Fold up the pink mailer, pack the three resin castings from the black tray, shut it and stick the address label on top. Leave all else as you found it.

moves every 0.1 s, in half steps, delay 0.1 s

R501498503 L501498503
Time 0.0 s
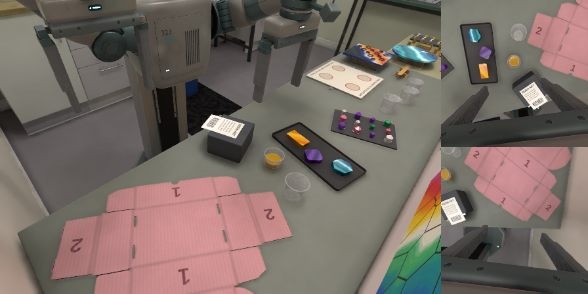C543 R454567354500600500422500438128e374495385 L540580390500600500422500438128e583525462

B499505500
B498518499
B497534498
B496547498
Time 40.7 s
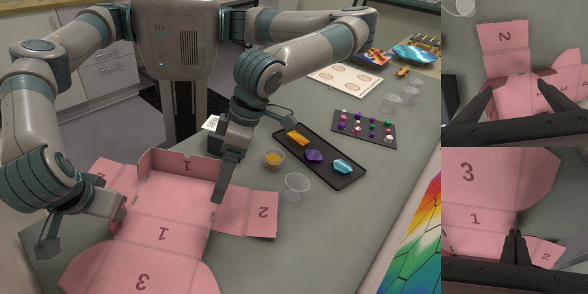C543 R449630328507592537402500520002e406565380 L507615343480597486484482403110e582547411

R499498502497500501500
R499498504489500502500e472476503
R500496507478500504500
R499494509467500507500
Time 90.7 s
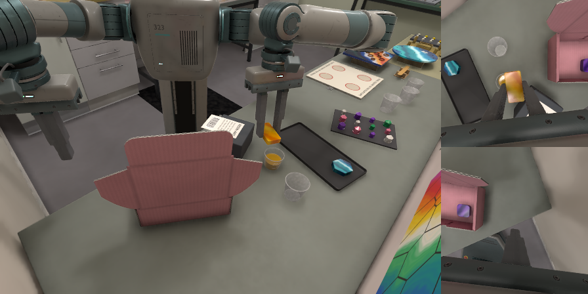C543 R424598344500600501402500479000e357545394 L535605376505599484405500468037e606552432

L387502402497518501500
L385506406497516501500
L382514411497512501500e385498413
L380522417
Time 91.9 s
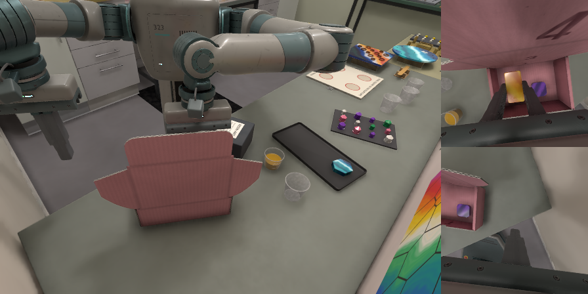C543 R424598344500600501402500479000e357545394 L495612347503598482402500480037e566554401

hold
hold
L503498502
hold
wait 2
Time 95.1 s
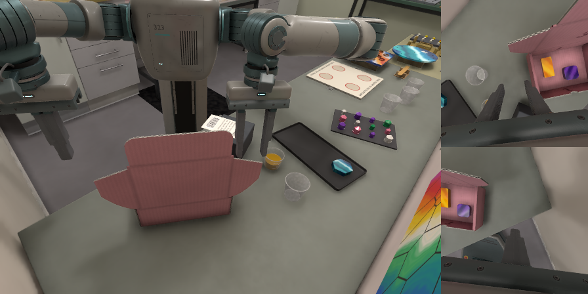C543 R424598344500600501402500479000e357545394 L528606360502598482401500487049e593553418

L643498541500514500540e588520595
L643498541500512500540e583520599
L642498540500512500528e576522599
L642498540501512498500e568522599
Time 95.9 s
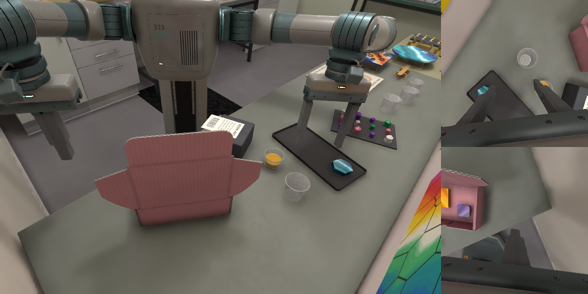C543 R424598344500600501402500479000e357545394 L572606371499598483400499501091e618559450

L639506538498514499500
L620534533498514499500
L596558526501512498500
L560556519501508498500
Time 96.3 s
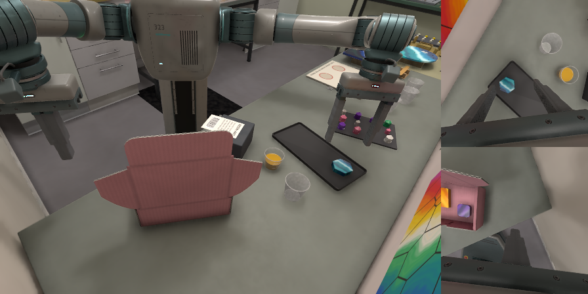C543 R424598344500600500402500479000e357545394 L593608377497598482400499509091e625564464

L531536511
hold
hold
hold
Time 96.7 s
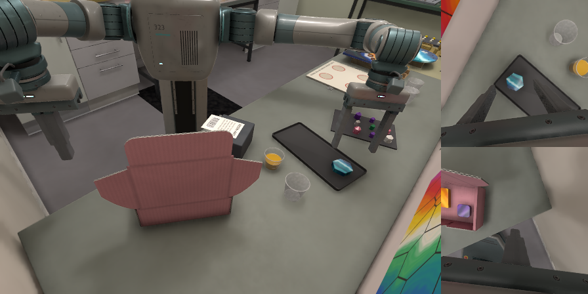C543 R424598344500600501402500479000e357545394 L599614379497598483401499512091e626567469

hold
hold
hold
L496496502
L494496501
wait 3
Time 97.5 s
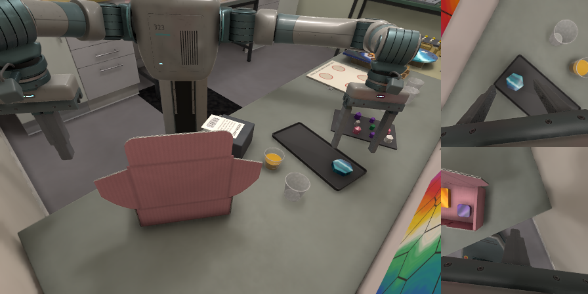C543 R424598344500600501402500479000e357545394 L599614379498598483401500511091e626567469

hold
L496504502500486500500
L496512502500470500500
L496518502500458500500
L499520502500452500477
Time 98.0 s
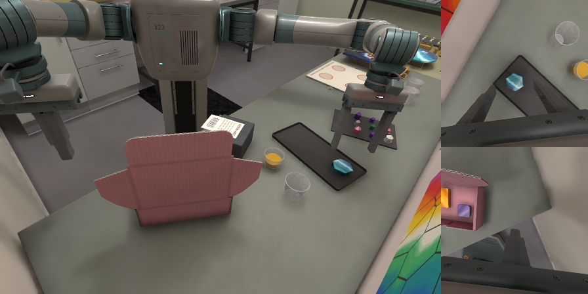C543 R424598344500600501402500479000e357545394 L599616379499598483400500503091e626567469

L499520502498450499500
L499522502498450499500e497496491
L496522502500450500500e496496488
L496522502500450500500
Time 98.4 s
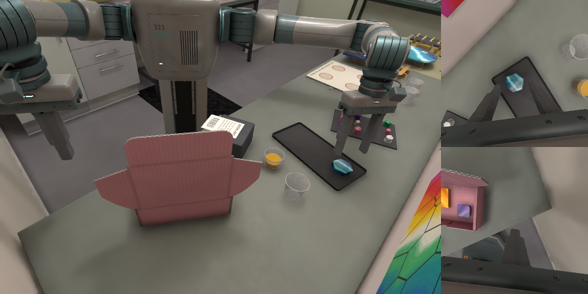C543 R424598344500600501402500479000e357545394 L599619379503598483402500480068e626568469

L498520503500450500500
L498522503500450500500
L499522502500450500500
L498522503500450500500
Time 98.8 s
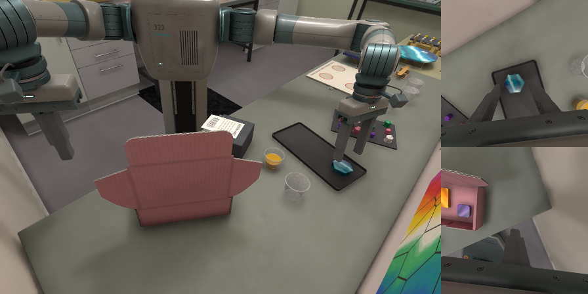C543 R424598344500600501402500479000e357545394 L598623379508598484411500454068e626568467

L499520502500450500500
L498520503500450500500
L496520502500454500500
L496522502500460500500
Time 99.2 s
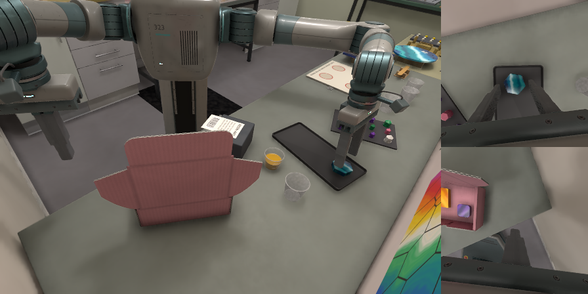C543 R424598344500600501402500479000e357545394 L598626379512599487427500432068e625568465

L499522502498474499500
L499522502
L499522502500494500500
L498522503500498500500
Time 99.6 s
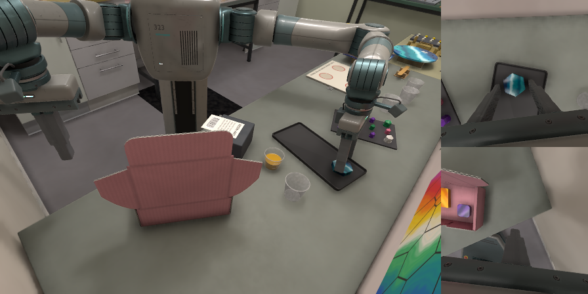C543 R424598344500600501402500479000e357545394 L598630379514598489440500420068e625570463

L499520502
L499520502
L499514502
hold
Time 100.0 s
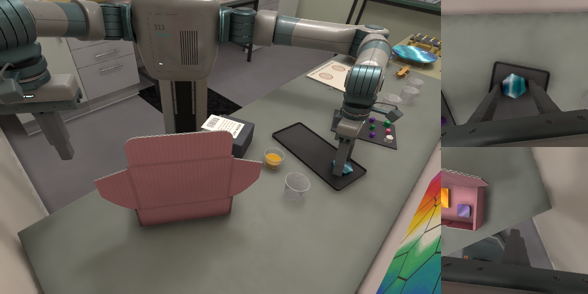C543 R424598344500600501402500479000e357545394 L598634379514598489440500420068e625571463

hold
hold
L497496501500500500460
L497496501500500500460
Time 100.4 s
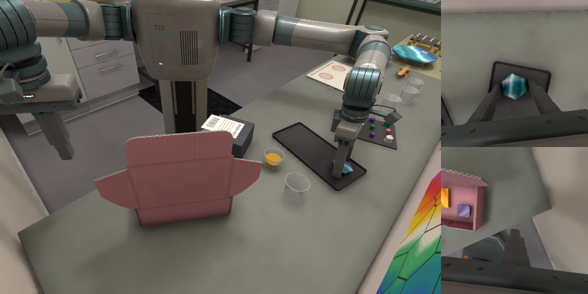C543 R424598344500600501402500479000e357545394 L598635379514598489440500420068e625571463

L499496502500500500460
L499496502500500500490
L499498502500500500490
L498498503500500500490
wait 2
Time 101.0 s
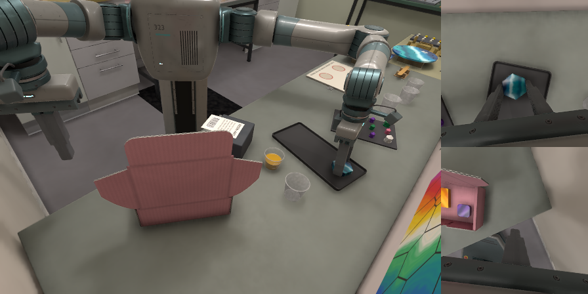C543 R424598344500600501402500479000e357545394 L598635379514599490440500420052e625571463

hold
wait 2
L497454501
L497410501
L498370499498506499500e493456488
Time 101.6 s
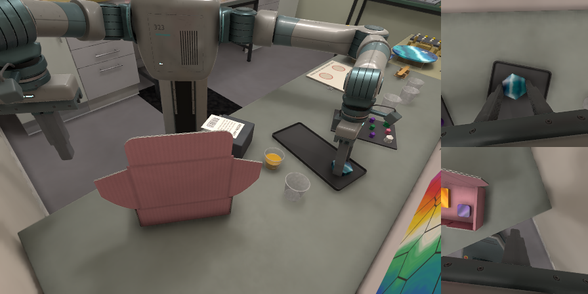C543 R424598344500600501402500479000e357545394 L598633379514599490440500420052e625570463

L494360501500510500500
L478364497500518500500
L453380490500522500500
L419416481501526498500
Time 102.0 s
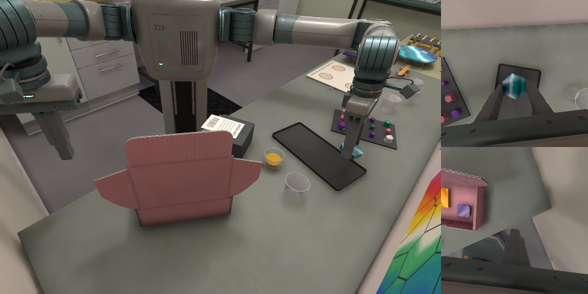C543 R424598344500600501402500479000e357545394 L598615379513598489437499422052e624564462

L390450474501526498500
L369478469501528498500
L361494467500528500500
L358500467499528502500e452482414
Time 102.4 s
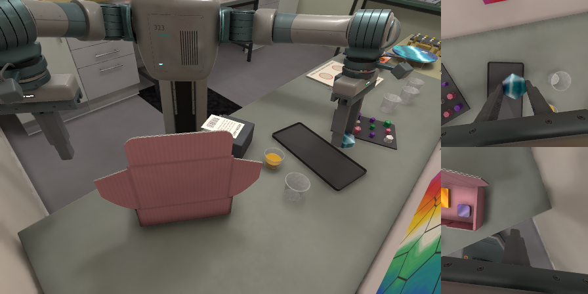C543 R424598344500600501402500479000e357545394 L584604375512598487427500432052e620560453

L358500467499528502500
L360500468499528502500
L359500466499528502500
L359502466500528500500
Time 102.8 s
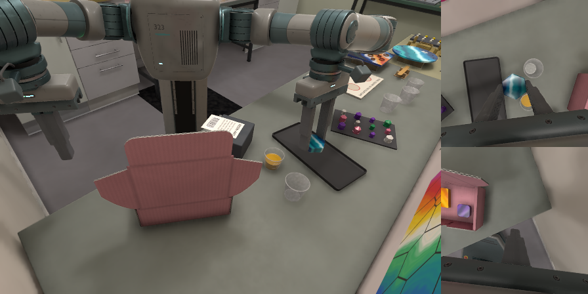C543 R424598344500600501402500479000e357545394 L562604369510598486417500444052e612557439

L359502466500528500500
L358502467500528500500e418484414
L358502467499528502500e411488414
L359500466499528502500e408486419
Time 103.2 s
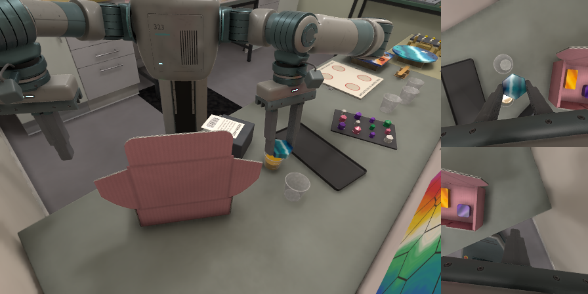C543 R424599343500600501402500479000e357545394 L541605363508598485410500457052e601555425

L361502467499526502500
L360504464499528502500
L361508462499526502500
L364514459500522500500
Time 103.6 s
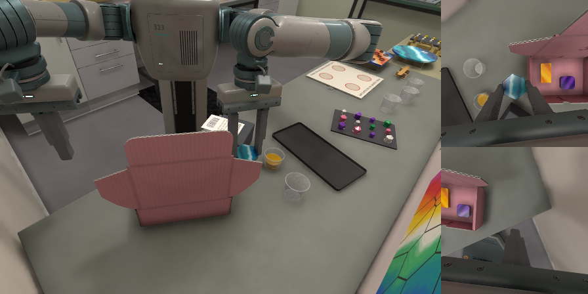C543 R424598344500600501402500479000e357545394 L519606357505599484404500470052e587553413

L366518456
L367522454
L367522454497504501500
L367522454
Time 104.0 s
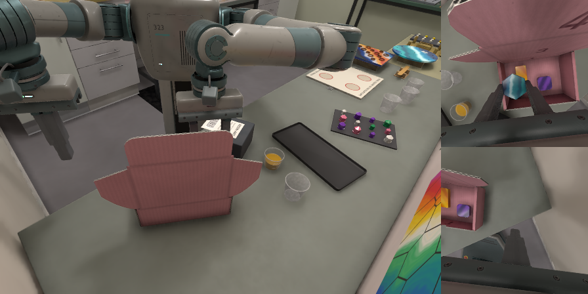C543 R424598344500600501402500479000e357545394 L498608350504599484402501479052e569554402

L375520457
L407514469
hold
L480502494
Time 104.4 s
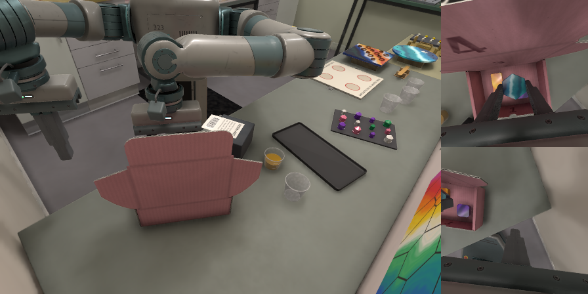C543 R424599344500600501402500479000e357545394 L478612343504599483402501480052e550555395

hold
hold
hold
hold
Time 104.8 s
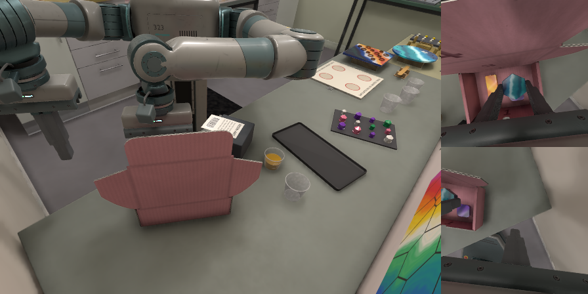C543 R424598344500600501402500479000e357545394 L476612342503598483402500480052e548556394

hold
L503498502
L505498503
hold
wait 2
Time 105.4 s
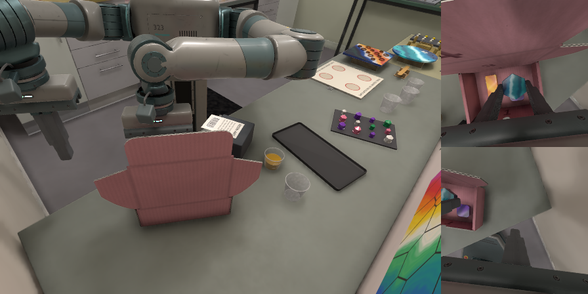C543 R424598344500600501402500479000e357545394 L476613342503598483402500480052e548556394

hold
L505534489
L508570477
L510608475
L507616483
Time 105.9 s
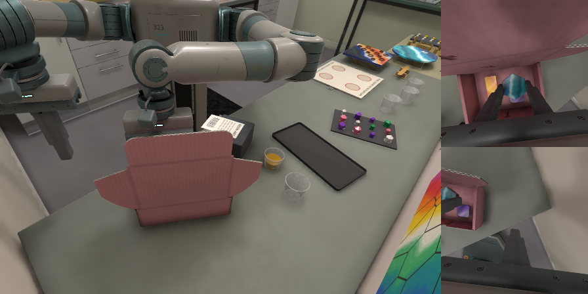C543 R424598344500600500402500479000e357545394 L476616341503598483402500480052e548558394

L502600494
L502572501
L501538503
L501518503500498500512
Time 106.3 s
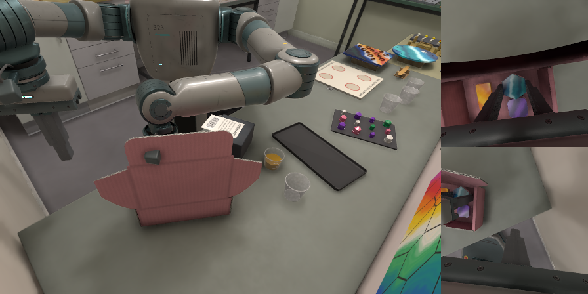C543 R424599343500600501402500479000e357545394 L477633338504598483402500480052e548567393

hold
hold
hold
hold
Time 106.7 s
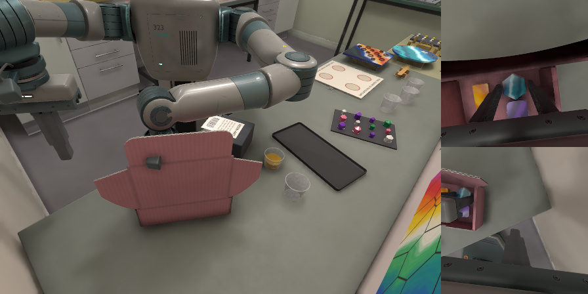C543 R424598344500600501402500479000e357545394 L477635338504598483402500480064e548569393

hold
R523484498 L502458508
R545470494 L500416514
R564458490 L499380519
R572452490498500499500 L503368521499502502500
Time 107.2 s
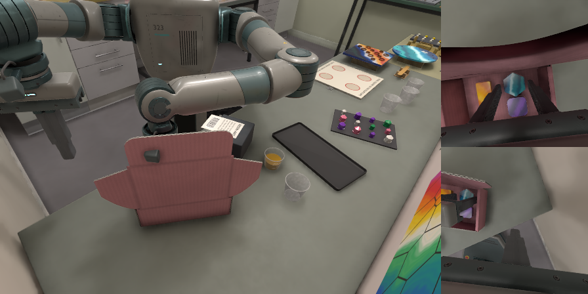C543 R427596343500600501402500479000e359544393 L477629339504598483402500480064e548566393

R573452489497492493500 L517370521500510507500
R573452489496484488500 L536376522499518512500
R573452489497478483500 L560386521502524516500
R573452489497476479500 L580396520500528517500
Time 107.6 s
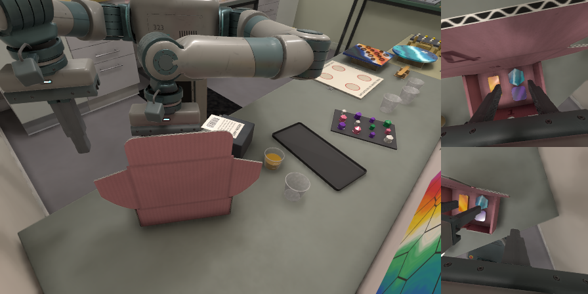C543 R438589341504600500403504475000e368541391 L479609342499598482401496485064e552556395

R573452489497474479500e538494490 L593404519502528518500
R571454488497474479540e541494489 L599406518499528519540
R572456483496472478540e544496489 L600408519499528519540
R571460478496472478540 L599408518499528519527
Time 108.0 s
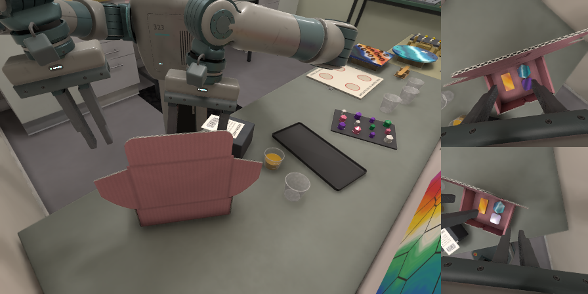C543 R449582339515599500409514461033e374539389 L493594345487598484401487500097e567552402

R568468466497474476540 L597410510500528517500
R563480456498474477540 L588414491500528517500
R557490444498474477528 L559438455500528517500
R549500441497474479500 L527466424500528517500
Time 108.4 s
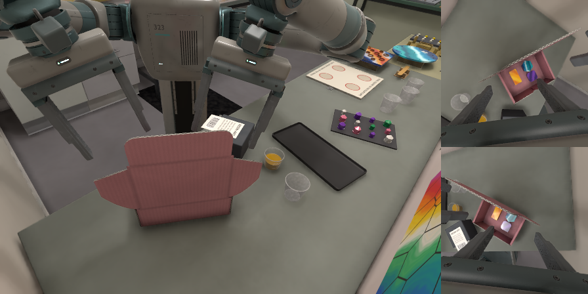C543 R460577333527596502418524449108e382540387 L508580346475596486404477515108e580550409

R533502455 L505490428501520513500
R516502472497490491500 L497498455500512507500
hold
L498496499
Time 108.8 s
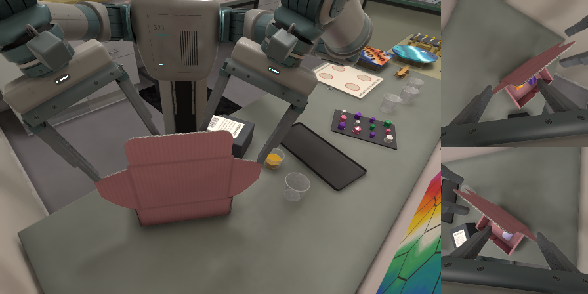C543 R465578326534594505425530441108e390543385 L510578335467594491408470525108e576551406

hold
hold
hold
hold
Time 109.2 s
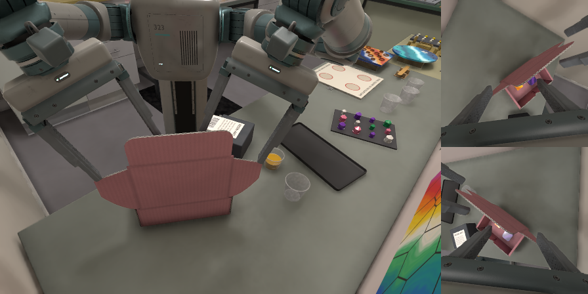C543 R466578326534594504425530440108e390543385 L510578335467594490408470525108e576551406

R498498503 L496498502
R498498503 L494496501
hold
L497498501
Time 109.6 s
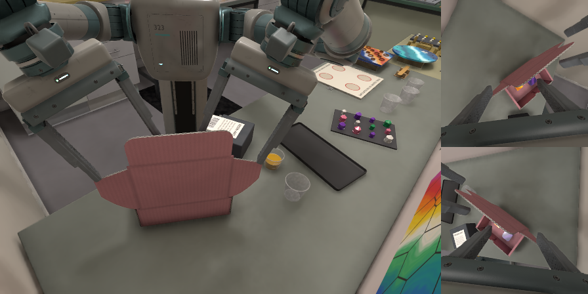C543 R465578326534594504425530440108e390543384 L510578335467594490408470525108e575551406

hold
hold
R499534502502504501500 L499534502500496500500e507516500
R497572501502506501500 L500572500502494501500
R498612499504508501500e476562489 L501612498503492502500
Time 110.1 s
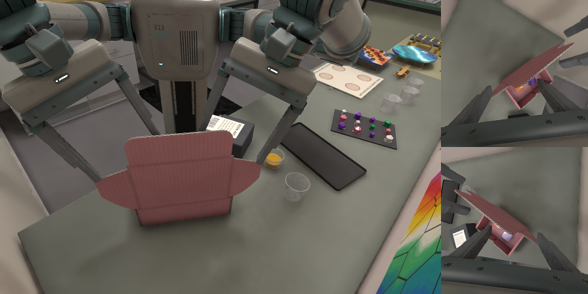C543 R465578326534594504425530441108e390544384 L510578335467594490408470525108e575551406

R498624496504510501497 L501626496504490501497
R497590501507520500497 L502588501506482502500
R496540507509530501500 L500540507511472502500
R494502516512540501500 L499502516514462504500
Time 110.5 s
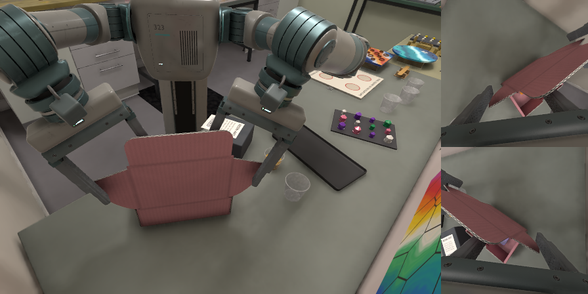C543 R465596325534594504422530446105e386553383 L510596334467594490407469519105e579560406

R494490523514544500500 L494492523516456506500
R497494522516542501500 L493494522514458504500
R501500520514536500495 L493498517512462503495
R503500517513532502500 L490498515512466503500
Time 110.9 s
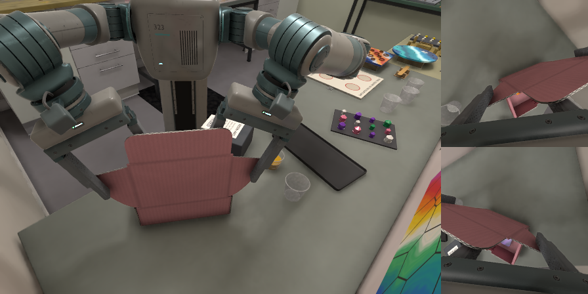C543 R465596327534594503412533466105e383553383 L510597337467594490406466497105e581560408

R504502519512532501496e497496501 L488500514512468503494
R509504523513534502500e498494503 L482502517512466503500
R514506526514538500495 L476504518514462504495
R515506527514540500500 L473508518514460504500
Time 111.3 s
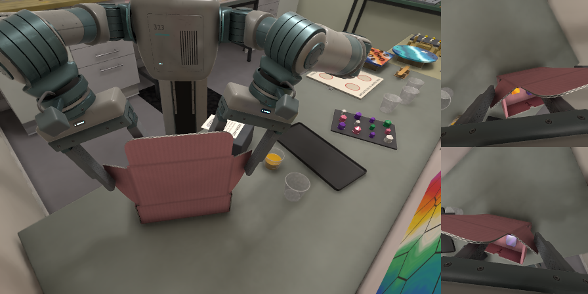C543 R465597330534594504407534484096e381552384 L508597338467594490409466479096e582560408

R520508523514538500484 L471508514514462504484
R536512515510528499500 L460514499509470504500
R544512506506516499480 L456512487505482503480
R502500504500498500500 L499502502499500502500
